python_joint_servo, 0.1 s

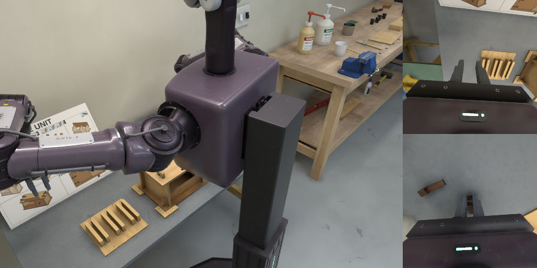R joints 85 50 -125 59 -54 16 65, 525 -466 16, 0 0 -100, -65 76 0, 11. L joints 120 61 -126 103 -78 11 -62, 466 339 210, 0 0 -100, -19 -98 0, 26. Torso joints 829. Base. Camera -312 605 901, 46 -66 -60, -82 -57 -1
right.servo_j([1.491, 0.875, -2.174, 1.034, -0.951, 0.271, 1.130])
right.gripper.move(0.011)
left.servo_j([2.089, 1.066, -2.193, 1.802, -1.355, 0.198, -1.080])
left.gripper.move(0.026)
torso.move(0.829)
base.move(0.000, 0.000, 0.000)

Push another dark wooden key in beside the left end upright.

right.servo_j([1.508, 0.885, -2.172, 1.052, -0.965, 0.266, 1.126])
right.gripper.move(0.000)
